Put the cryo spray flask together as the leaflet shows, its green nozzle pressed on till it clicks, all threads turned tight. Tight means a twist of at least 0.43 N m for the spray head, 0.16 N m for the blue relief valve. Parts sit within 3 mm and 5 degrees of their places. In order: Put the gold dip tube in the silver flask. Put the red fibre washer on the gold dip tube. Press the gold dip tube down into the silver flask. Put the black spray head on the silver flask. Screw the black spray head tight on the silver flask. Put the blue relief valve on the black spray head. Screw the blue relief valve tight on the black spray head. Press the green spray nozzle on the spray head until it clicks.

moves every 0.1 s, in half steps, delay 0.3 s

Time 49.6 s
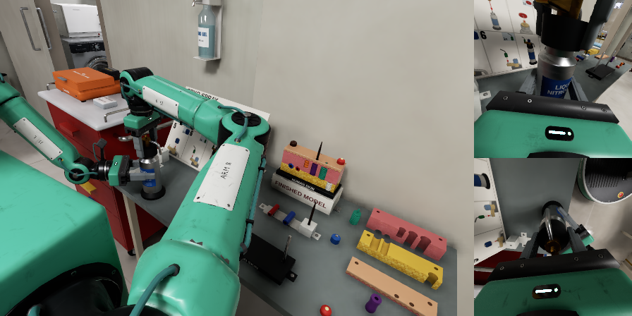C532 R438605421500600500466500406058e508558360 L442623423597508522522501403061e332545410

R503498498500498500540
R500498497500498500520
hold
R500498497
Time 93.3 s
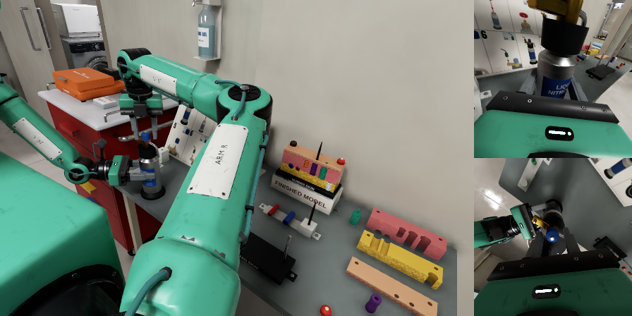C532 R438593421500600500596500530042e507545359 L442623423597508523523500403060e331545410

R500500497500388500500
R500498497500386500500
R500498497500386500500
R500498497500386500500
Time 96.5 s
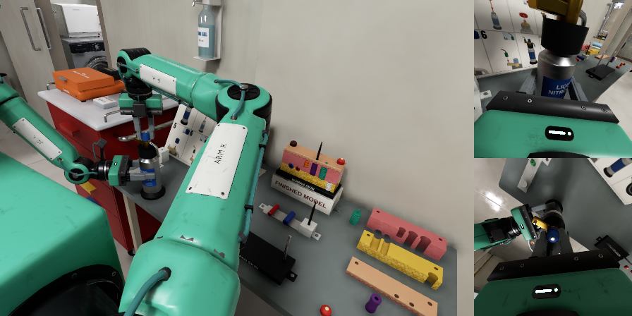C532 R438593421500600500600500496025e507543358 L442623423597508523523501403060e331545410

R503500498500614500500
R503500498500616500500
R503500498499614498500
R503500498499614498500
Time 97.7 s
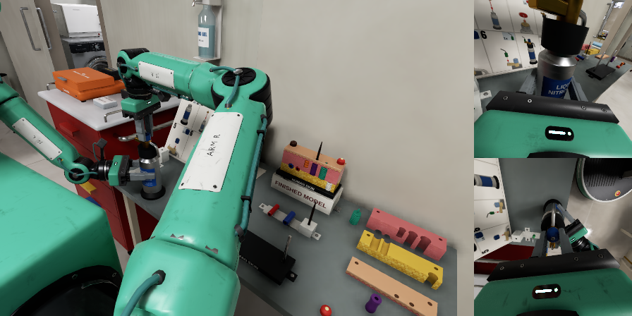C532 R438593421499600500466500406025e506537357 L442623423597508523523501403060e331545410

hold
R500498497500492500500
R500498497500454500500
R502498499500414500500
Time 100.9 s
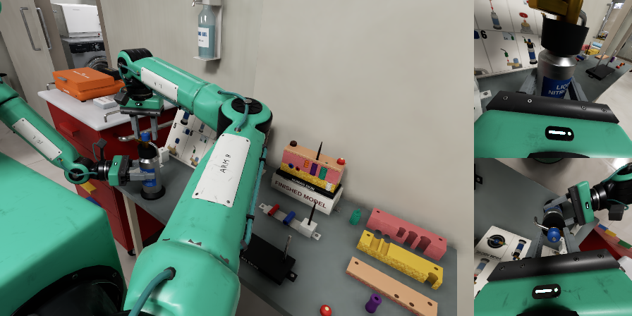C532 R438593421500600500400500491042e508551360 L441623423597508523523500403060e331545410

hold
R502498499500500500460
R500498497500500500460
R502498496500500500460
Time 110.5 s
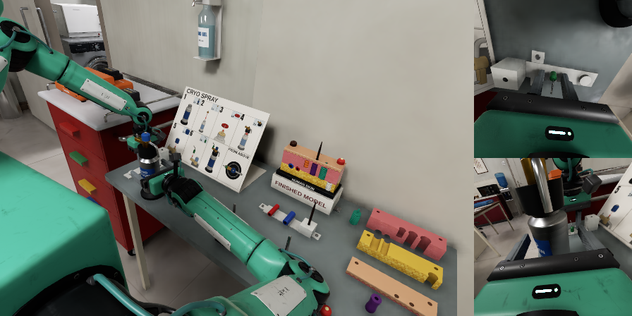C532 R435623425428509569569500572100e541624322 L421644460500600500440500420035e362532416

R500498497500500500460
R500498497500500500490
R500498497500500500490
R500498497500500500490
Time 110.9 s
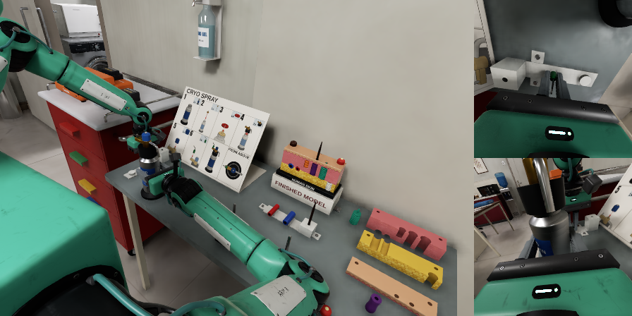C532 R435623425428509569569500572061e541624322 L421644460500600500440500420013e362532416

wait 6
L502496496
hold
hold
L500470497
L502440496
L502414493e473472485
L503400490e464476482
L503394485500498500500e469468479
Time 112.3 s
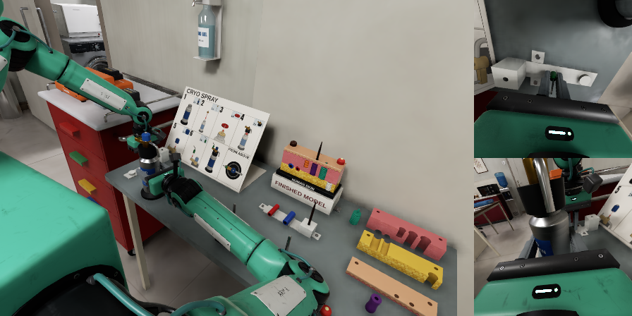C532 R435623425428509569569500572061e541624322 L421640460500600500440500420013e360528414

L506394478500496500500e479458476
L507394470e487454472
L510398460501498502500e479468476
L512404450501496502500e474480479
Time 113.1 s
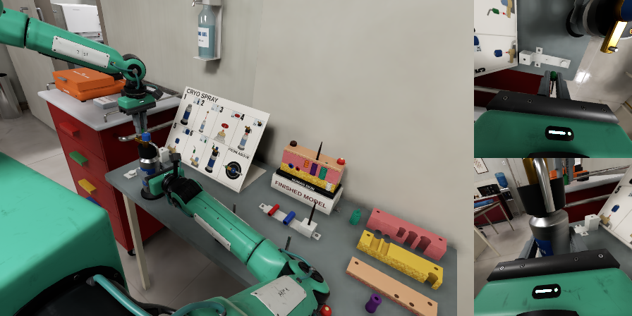C532 R435623425428509569569500572061e541624322 L424601450500600501443501418013e348515404

L514474436500498500500
L512488453
L509494468
L505496481
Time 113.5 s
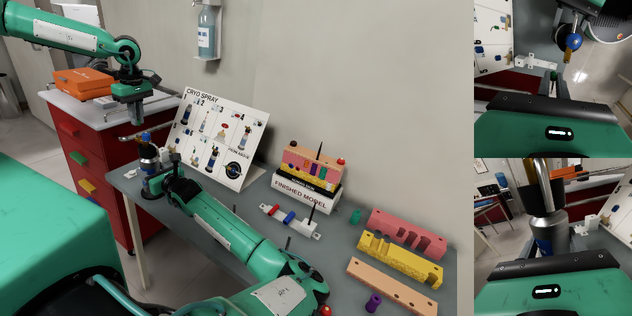C532 R435623425428509569569500572061e541624322 L427587435500600501444500417013e344511400

L503498488
L503498490
hold
L500498497
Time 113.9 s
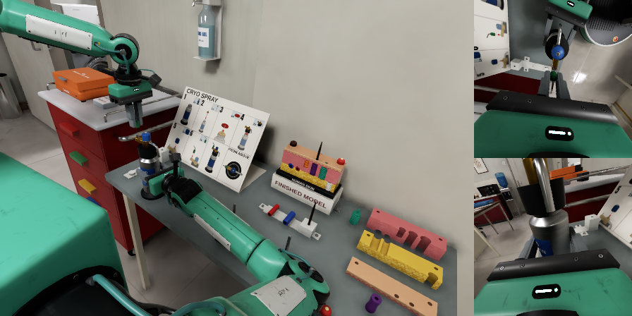C532 R435623425428509569569500572061e541624322 L429586428500600501444500417013e344508398

hold
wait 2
L499510498500494500500
L496520501500490500500
L494522499
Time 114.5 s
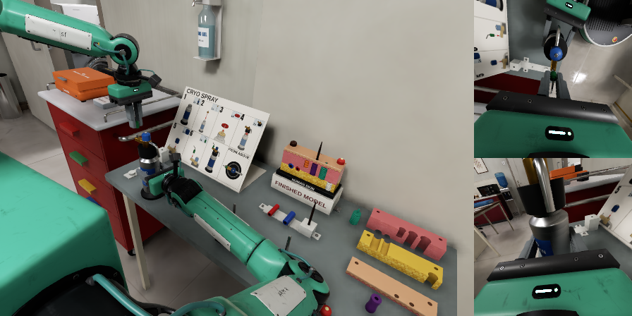C532 R435623425428509569569500572061e541624322 L429586427500600501444500417013e344508398

L499516498500498500500
L500512497
L500510497
L500508497
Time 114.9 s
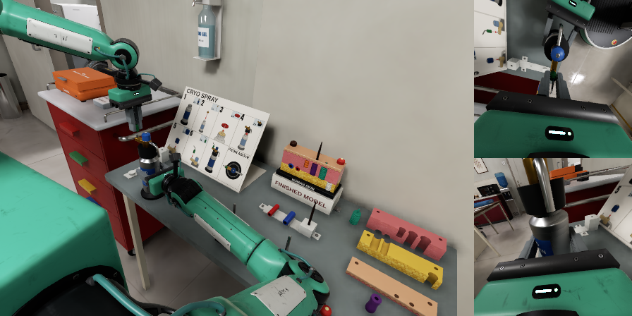C532 R435623425428509569569500572061e541624322 L429589428500600500448500415013e344509399

L500508497
hold
hold
hold
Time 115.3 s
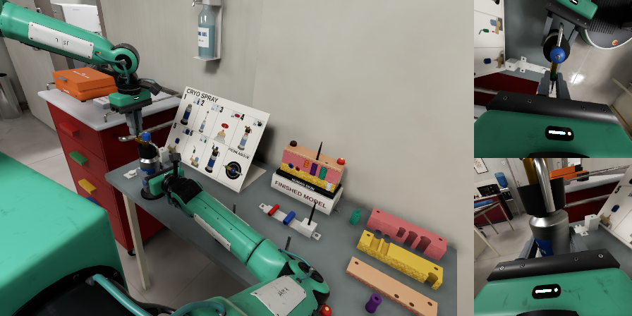C532 R435623425428509569569500572061e541624322 L428592428500600500448500414013e344510399

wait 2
L502508499
L502514499
L502518499
L502520499
L500524497
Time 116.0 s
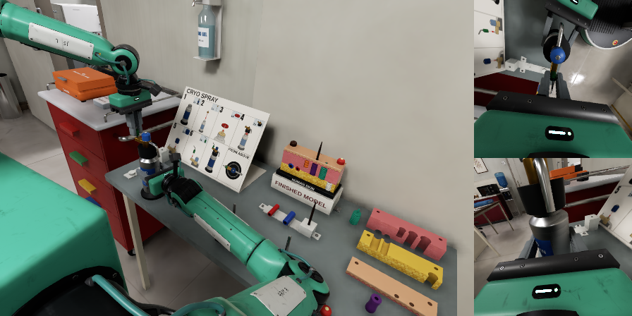C532 R435623425428509569569500572061e541624322 L428593428500600500448500414013e344510400

L500528497
L500532497
L500534497
L499530498
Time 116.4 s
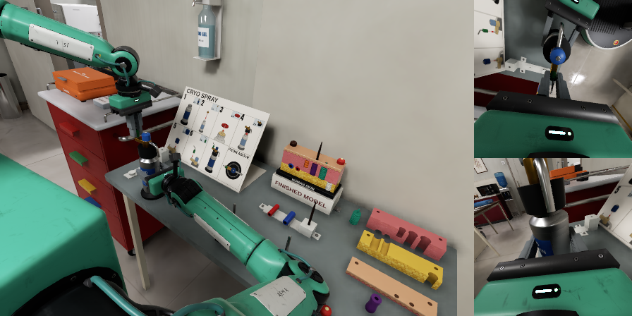C532 R435623425428509569569500572061e541624322 L428593428500600501448501414013e344510400

hold
hold
L500516497
L500508497
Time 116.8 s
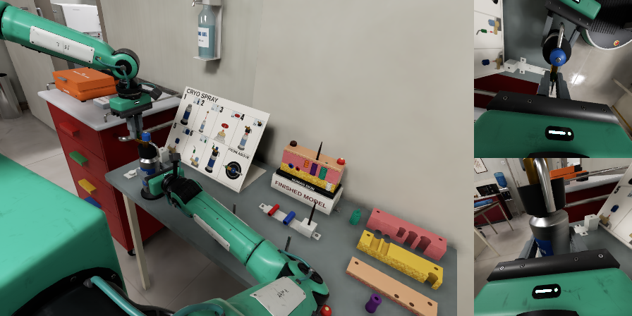C532 R435623425428509569570499572061e541624322 L428595428500600501448501414013e345511400

L502500499
L502494499
L500492497
hold
hold
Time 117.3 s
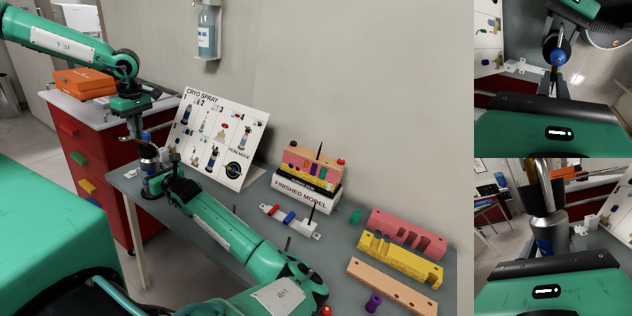C532 R435623425428509569569500572061e541625322 L429595428500600500448500414013e345510400

hold
R500500497500500500500
hold
hold
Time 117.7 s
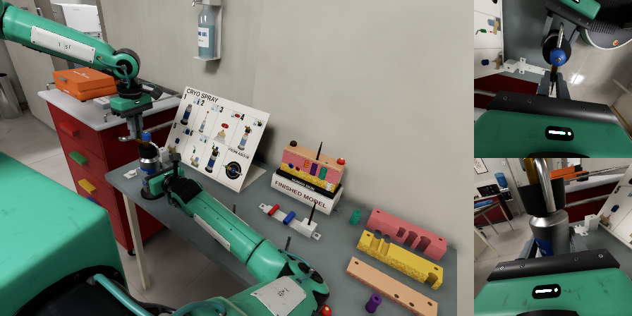C532 R435623425428509569569500572061e541624322 L429595428500600500448500414013e345510400

R502500496500500500539 L500494497500498500522
hold
hold
hold
hold
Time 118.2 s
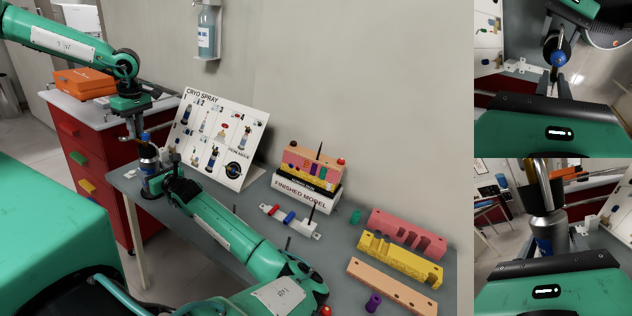C532 R435623425428508569569500572077e541624322 L429595428500600500449500414030e345510400

hold
R510496487 L500484497
R528494471 L500456497e496496495
R548490454 L498432491506500498500
R558482441 L493420480512502493500
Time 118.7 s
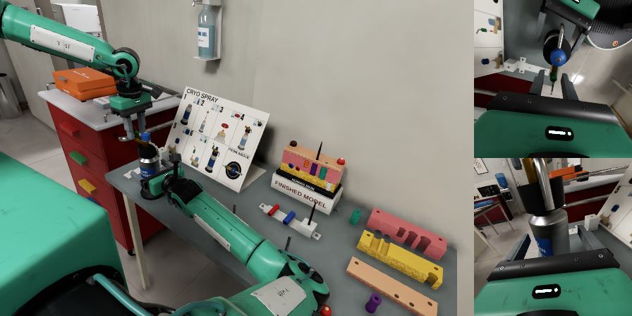C532 R435623425428509569569500572100e541624322 L428594428500600500449500414035e345510400

R562472436e567470446 L486420468520502490500
R562460436 L481430462528500487500
R552458446 L482446463526500485500
R540466460 L487460470519500488500
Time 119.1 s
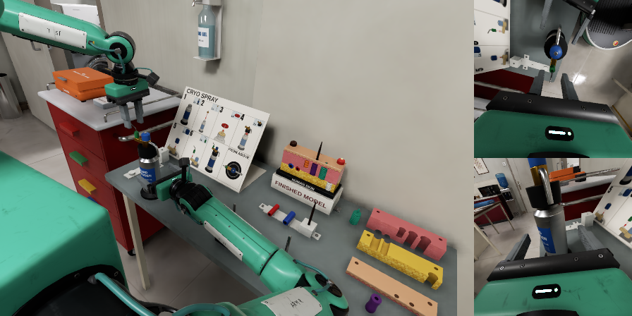C532 R444621417428509569569500572100e550623314 L428582426502600504449505414035e340507395

R525480476 L492476483511500494500
R512492489 L498490494506500498500
L500498497
hold
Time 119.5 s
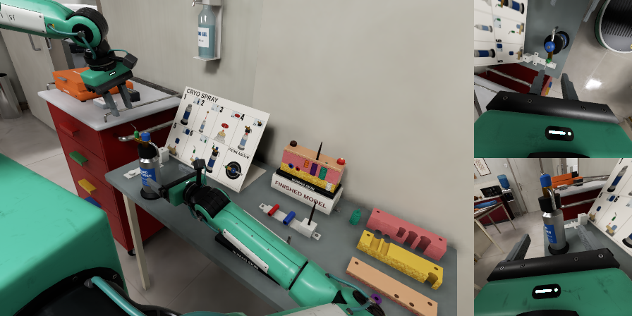C532 R455614405428509569569500572100e562617303 L424570419512597522450525417035e328504386

hold
hold
hold
R499498498
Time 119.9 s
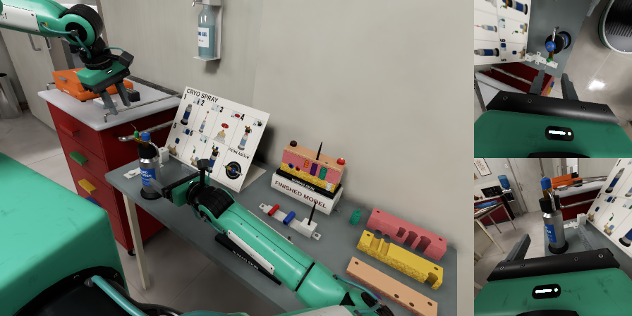C532 R457613404428508569569500572100e563615302 L424569419513596524450527418035e327504385

hold
hold
hold
hold
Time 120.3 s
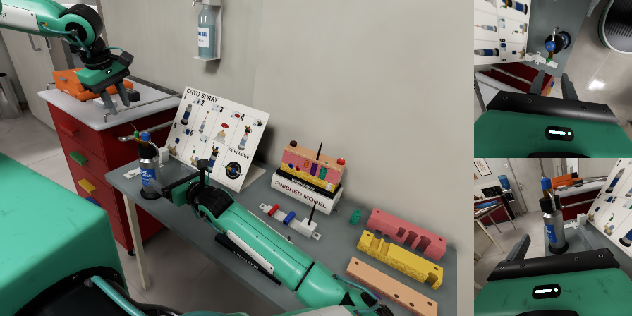C532 R457613404428508569569500572100e563615302 L424569419513596524450527418035e327504385

hold
hold
hold
hold
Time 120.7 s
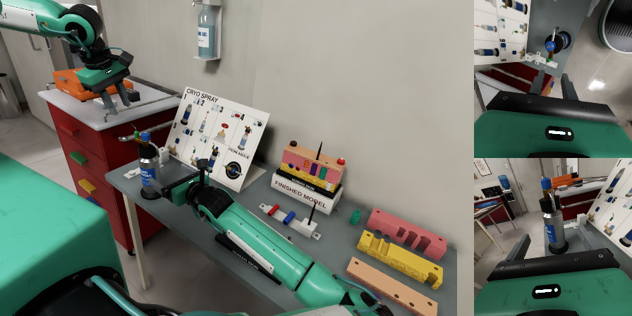C532 R457613404428508569569500572100e563615302 L424569419513596524450527418035e327504385

done
